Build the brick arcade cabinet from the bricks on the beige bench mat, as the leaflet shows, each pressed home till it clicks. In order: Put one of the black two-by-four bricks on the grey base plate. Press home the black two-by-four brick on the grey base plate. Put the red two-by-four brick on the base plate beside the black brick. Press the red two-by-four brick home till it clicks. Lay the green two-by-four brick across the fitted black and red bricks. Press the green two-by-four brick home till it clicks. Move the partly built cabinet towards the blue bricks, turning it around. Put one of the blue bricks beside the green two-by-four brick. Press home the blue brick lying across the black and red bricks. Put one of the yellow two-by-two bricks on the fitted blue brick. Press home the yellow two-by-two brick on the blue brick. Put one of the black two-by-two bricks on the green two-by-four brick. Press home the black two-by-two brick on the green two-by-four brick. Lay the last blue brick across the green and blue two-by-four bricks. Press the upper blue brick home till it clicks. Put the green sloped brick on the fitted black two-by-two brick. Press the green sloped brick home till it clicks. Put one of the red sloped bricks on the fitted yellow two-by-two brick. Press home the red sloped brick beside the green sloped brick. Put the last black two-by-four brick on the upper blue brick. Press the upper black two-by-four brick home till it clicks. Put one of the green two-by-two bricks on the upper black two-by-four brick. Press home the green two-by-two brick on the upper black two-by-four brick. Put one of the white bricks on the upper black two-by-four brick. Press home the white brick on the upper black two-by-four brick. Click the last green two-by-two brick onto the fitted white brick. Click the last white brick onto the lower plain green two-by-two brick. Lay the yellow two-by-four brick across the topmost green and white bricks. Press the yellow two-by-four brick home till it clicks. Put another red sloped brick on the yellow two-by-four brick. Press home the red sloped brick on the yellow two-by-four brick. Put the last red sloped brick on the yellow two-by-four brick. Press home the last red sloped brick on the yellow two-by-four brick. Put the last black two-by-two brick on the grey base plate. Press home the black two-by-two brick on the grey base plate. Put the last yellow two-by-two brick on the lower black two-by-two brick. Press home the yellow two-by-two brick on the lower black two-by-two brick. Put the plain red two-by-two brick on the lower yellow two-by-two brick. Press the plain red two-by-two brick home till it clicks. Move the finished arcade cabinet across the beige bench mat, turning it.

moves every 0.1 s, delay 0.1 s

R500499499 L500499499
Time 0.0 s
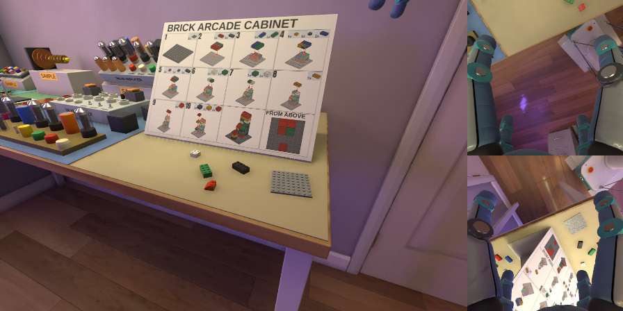C528 R559486322501600499400501501126t500427623i572500623m500572623r428500623e614442276 L453475320500600499600500499126t500573623i573500623m500427623r427500623e394434281 E501528

R500497499 L500497499
R500493499e500497500 L500493499e500500502
R500487499e500492500 L500487498e499497503
R500482498e500487500 L500482498e499492503
R500477498e500484500 L500477499e500487502
R500474499e499482500 L500474499e501485502
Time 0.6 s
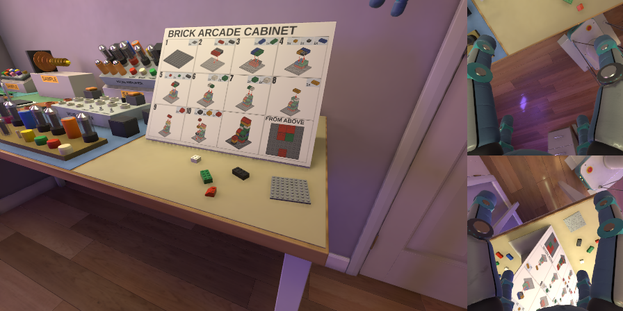C528 R559486322501600499400501501126t500427623i572500623m500572623r428500623e614442276 L453475320500600499600500499126t500573623i573500623m500427623r427500623e394436282 E501528

R500473500e499480500 L500474499e501484501
R500477499e499481500 L500477499e501483501
R500477499e500481500 L500477499e501483501
R500477499e500480500 L500477499e501483501
R500477499e500480499 L500477499e500482500
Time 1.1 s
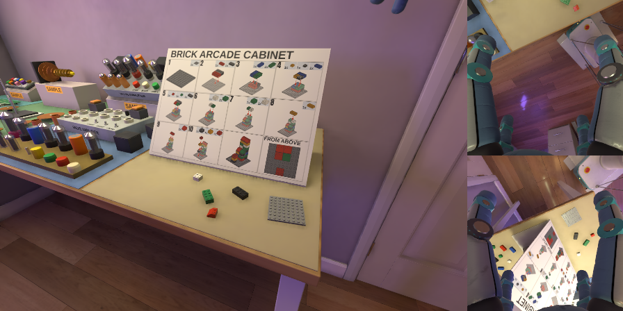C528 R559485322501600499400501501126t500427623i572500623m500572623r428500623e614443277 L453474320500600499600500499126t500573623i573500623m500427623r427500623e395439283 E501528

R500479499e500481500 L500479499e500483500
R500479499e500481500 L500479499e500483501
R500478499e500480500 L500478499e500482501
R500476499e500479500 L500476499e501480501
R500477499e500480500 L500476499e501481501
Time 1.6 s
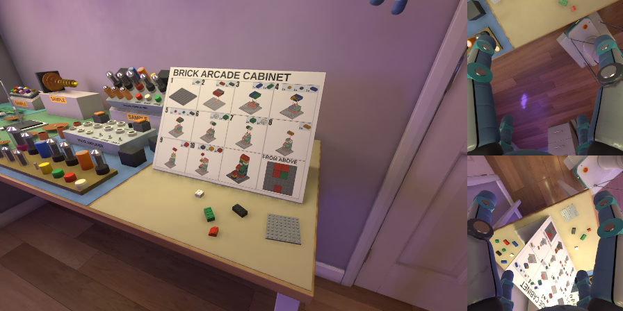C528 R559485322501600499400501501126t500427623i572500623m500572623r428500623e614444276 L453475320499600499600501499126t500573623i573500623m500427623r427500623e395441283 E501528

R500477499e500480500 L500476499e501482501
R500478499e500481500 L500478499e500482501
R499477499e500481500 L500478499e500482501
R499478499e500481500 L500478499e500483501
R500478499e500481500 L500479499e500483501
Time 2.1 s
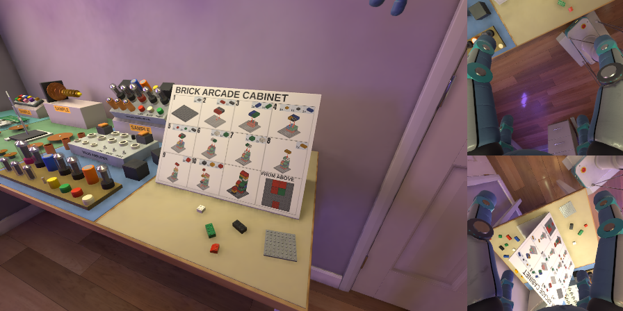C528 R559485322501600499400501501126t500427623i572500623m500572623r428500623e613445277 L453474320500600499600500499126t500573623i573500623m500427623r427500623e395443284 E501528

R501479499e501482500 L500480499e500484501
R500482499e501484501 L500482499e500485502
R500487499e501488501 L500486498e499489502
R500493499 L500492498e500496502
L500497499
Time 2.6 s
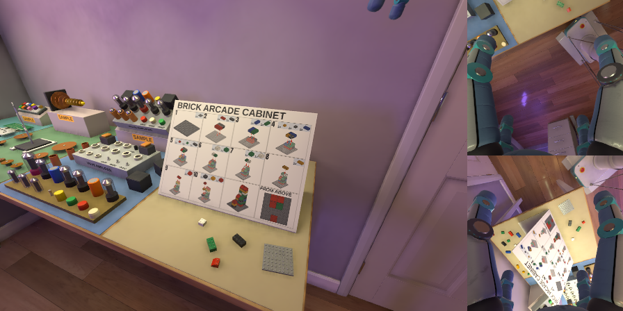C528 R559487322501600499400501501126t500427623i572500623m500572623r428500623e614448277 L453476320499600499600501499126t500573623i573500623m500427623r427500623e395447285 E501528

R500498499
hold
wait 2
Li501500499r499500499
Li507500497r493500497
Li514500493r486500493
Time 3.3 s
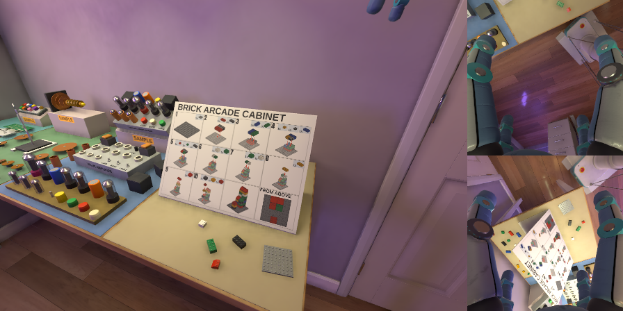C528 R559487322501600499400501501126t500427623i572500623m500572623r428500623e613448277 L453476320499600499600501499126t500573623i573500623m500427623r427500623e395447285 E501528

Li514500492r486500492
Li514500491r486500491
Li511500492r489500492
Li509500493r491500493
Li506500495r494500495
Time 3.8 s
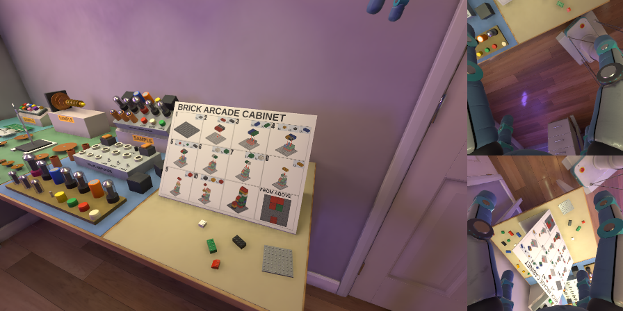C528 R559487322501600499400501501126t500427623i572500623m500572623r428500623e613448277 L453476320499600499600501499126t500573623i592500612m500427623r408500612e395447285 E501528

hold
R500502496 L496498496t500492500m500509500
R500509492 L488497492500498500500t500488500m500512500e487492490
R499516488 L478500485500496500500t500489500m500511500e476486480
R499520486 L468507478501494500500t500491499m500510499e465489472
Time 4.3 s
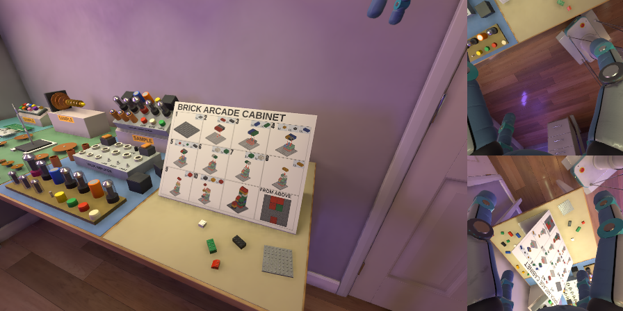C528 R559490320501600499400501501126t500427623i572500623m500572623r428500623e615450276 L449476318499600499600501501113t500564624i596500608m500437624r404500608e390444280 E501528

R499522484 L459515473500492500500t500493500m500511500e458500467
R498525483 L453520471500491499500t500494500m500511500e455508462
R498528482 L451524470500491500500t500495500m500512500e457510457
R499530482 L451525469500491500500t500494500m500512500e461508452
R500533479 L451526469499491500500t500493500m500512500
